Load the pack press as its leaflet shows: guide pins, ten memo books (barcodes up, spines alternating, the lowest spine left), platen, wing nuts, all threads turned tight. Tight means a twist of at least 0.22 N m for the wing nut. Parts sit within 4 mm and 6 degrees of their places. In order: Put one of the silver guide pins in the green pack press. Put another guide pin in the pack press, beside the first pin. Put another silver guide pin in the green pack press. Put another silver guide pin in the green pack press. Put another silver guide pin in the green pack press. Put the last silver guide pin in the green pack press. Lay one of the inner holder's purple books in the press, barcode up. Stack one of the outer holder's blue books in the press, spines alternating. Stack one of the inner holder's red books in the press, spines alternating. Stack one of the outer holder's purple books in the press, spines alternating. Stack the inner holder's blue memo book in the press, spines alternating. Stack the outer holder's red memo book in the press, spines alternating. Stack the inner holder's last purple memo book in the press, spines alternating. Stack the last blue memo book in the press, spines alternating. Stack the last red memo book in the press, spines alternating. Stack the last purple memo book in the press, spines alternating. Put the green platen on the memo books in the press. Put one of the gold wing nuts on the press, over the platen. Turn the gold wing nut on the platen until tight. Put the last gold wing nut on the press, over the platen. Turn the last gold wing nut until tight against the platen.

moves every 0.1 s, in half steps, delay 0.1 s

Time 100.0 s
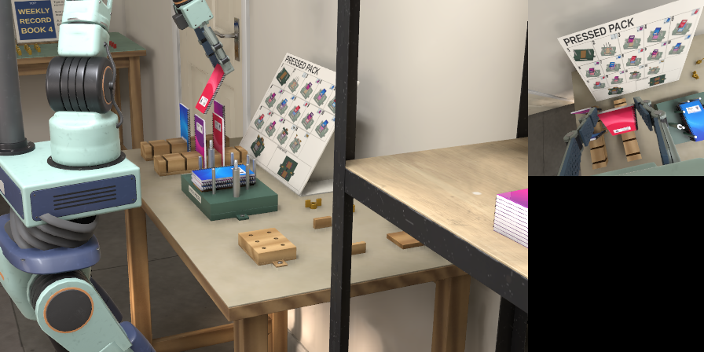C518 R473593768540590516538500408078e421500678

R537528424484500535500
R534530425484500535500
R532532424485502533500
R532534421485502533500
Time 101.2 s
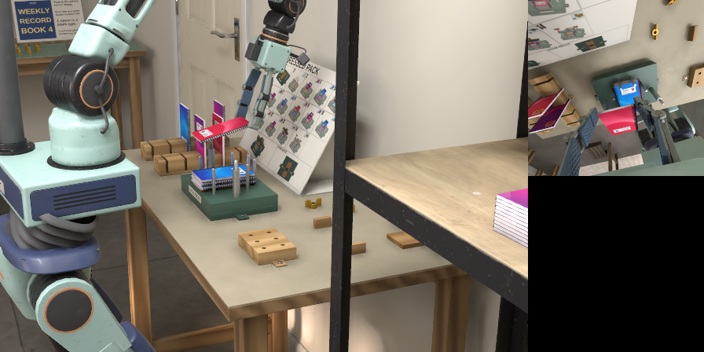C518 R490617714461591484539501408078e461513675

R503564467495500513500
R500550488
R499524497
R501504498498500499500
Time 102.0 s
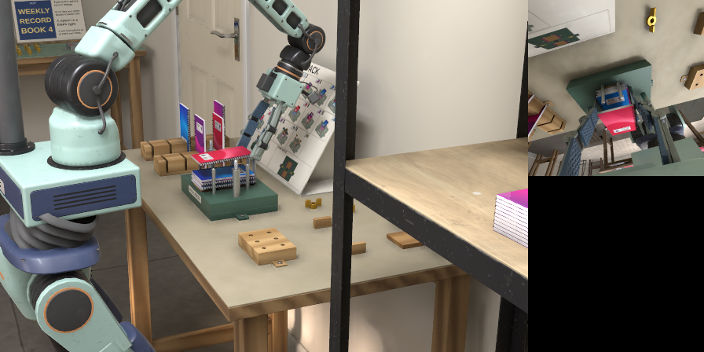C518 R491629708454587481539500408078e467520677

R503540499
R501532498
R501518498
R500506500
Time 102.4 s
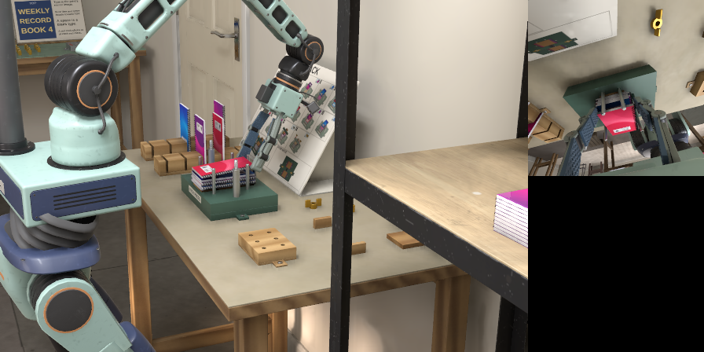C518 R492636708455588482539500408078e468522678

hold
hold
R502500501500500500517
hold
R500500500
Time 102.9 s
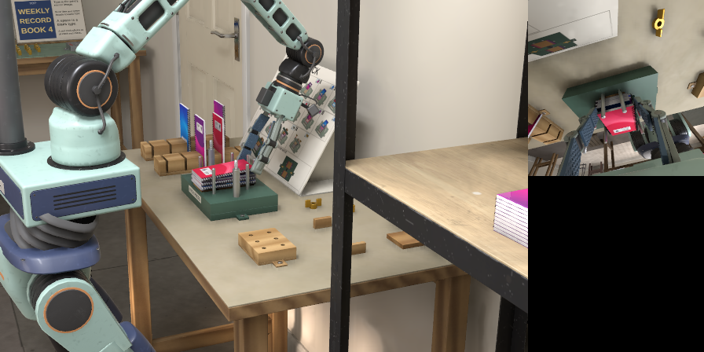C518 R492637708455587482539501408079e469522678

hold
hold
hold
R502482501
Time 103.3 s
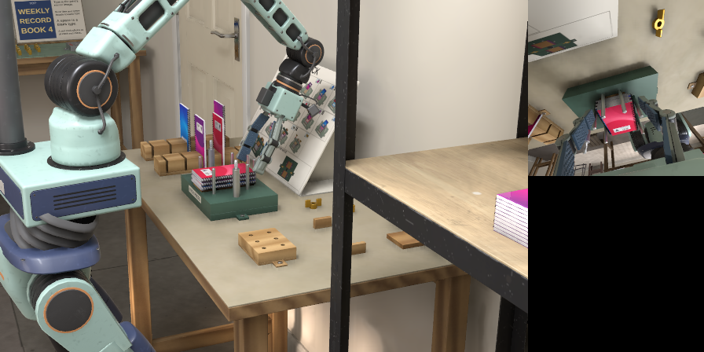C518 R492637708455588482539501408095e469522678

R507448504
R508418509502500497500
R505404515504500493500
R494400527506500485500
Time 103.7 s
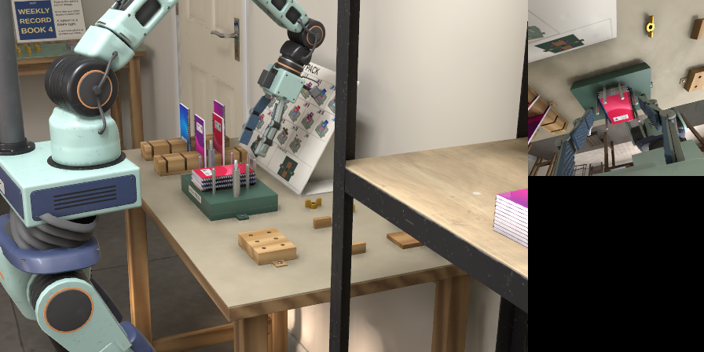C518 R493624709457589483539501408095e466518676

R481406537509500477500
R470420543512500472500
R467432545514500469500
R464444546515500467500
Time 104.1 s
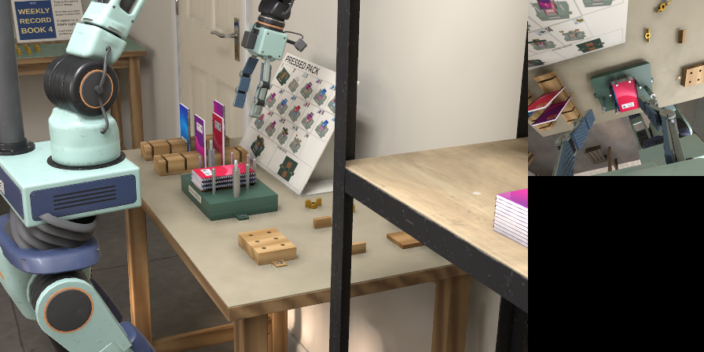C518 R488605717475596490539501408095e451504669

R463452548513500466500
R463460548515500467500
R463468548515500467500
R462476545515500467500
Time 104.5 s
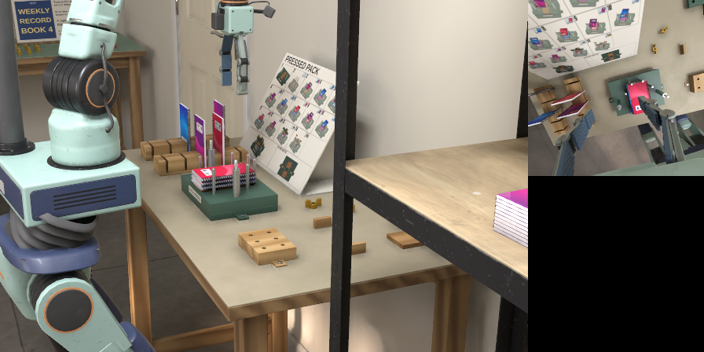C518 R480595728501600501539500408095e434495661

R461484547515500467500
R461492547515500467500
R461502547513500466500
R460510546513500466500
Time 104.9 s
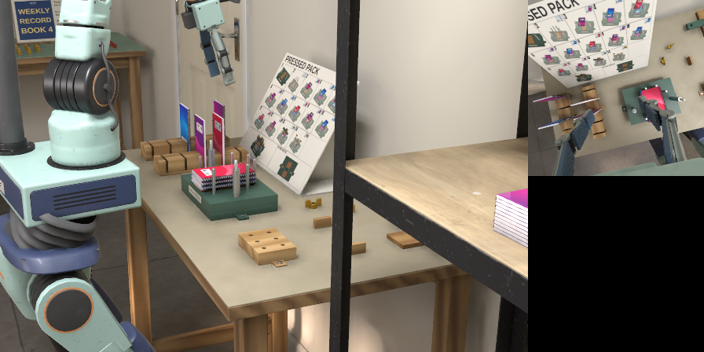C518 R471593739530595512538499408095e423491656

R460518546515500467500
R460528546515500467500
R460536546515500467500
R462544545515500467500
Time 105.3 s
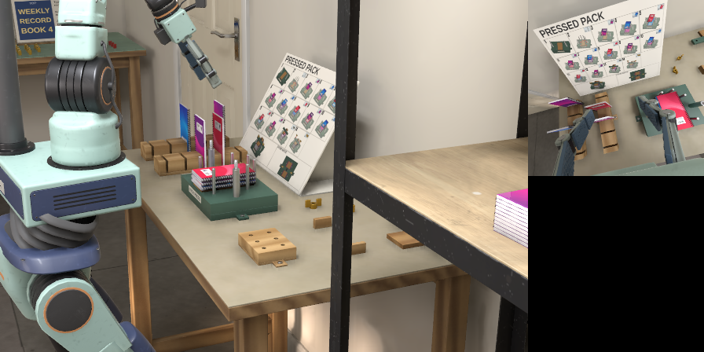C518 R463598749553582521538499407095e417492662

R463548543515500467500
R462552545515500467500
R464556546513500466500
R472556540513500470500
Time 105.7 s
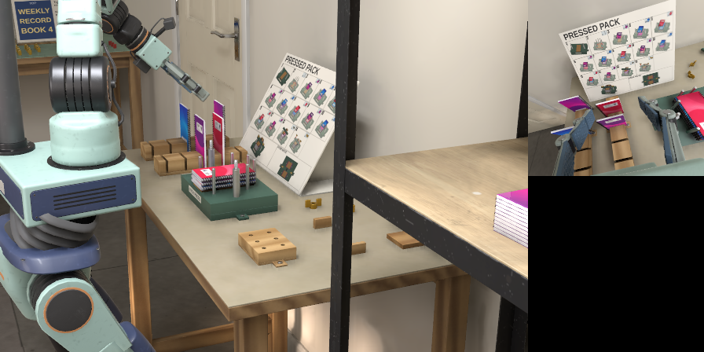C518 R455609760572563528538499407095e407501680

R482558527510500478500
R495544513507500488500
R500522504
hold
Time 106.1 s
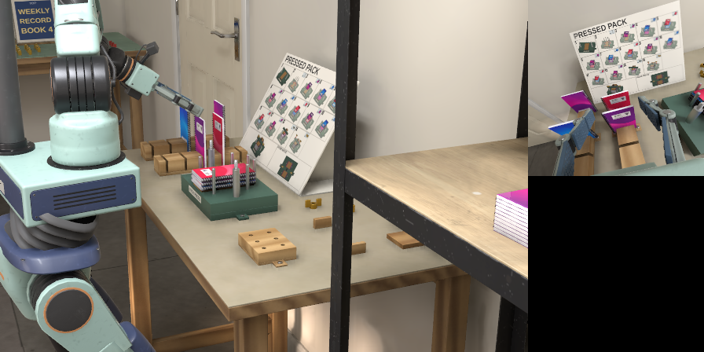C518 R452618764578553532538500407095e401509690

hold
R500500500
R505510503
R514526508
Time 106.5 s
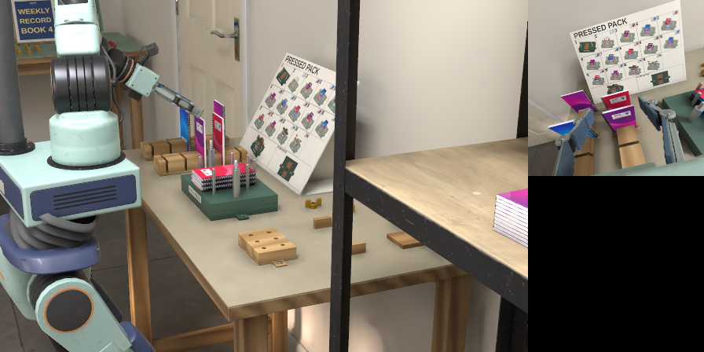C518 R452619764578554532538500407095e400510691

R518532508
R515526506
R508516502
hold
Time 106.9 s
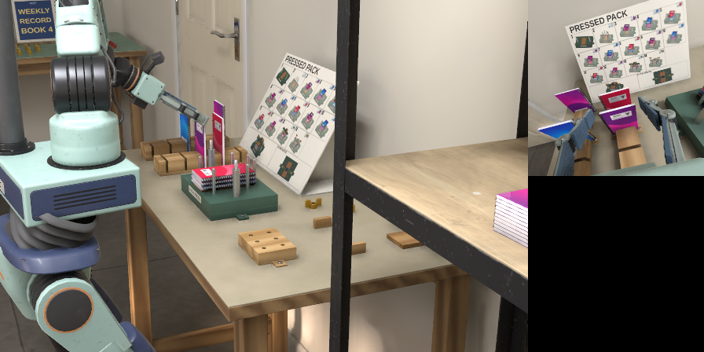C518 R455625765578554532538500407095e401514695

hold
hold
R500500500501500498477
hold
hold
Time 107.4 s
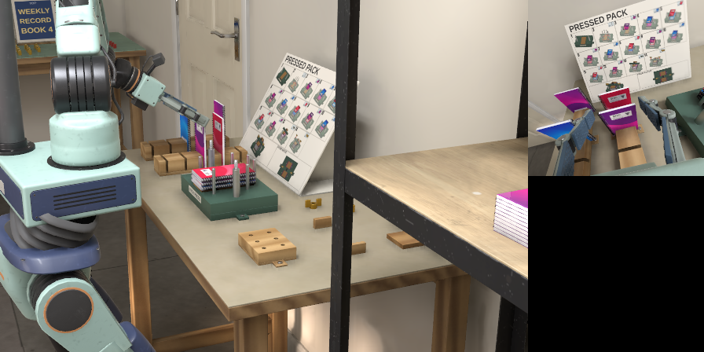C518 R455625766578553532538500407093e400514695

hold
hold
hold
R500484500
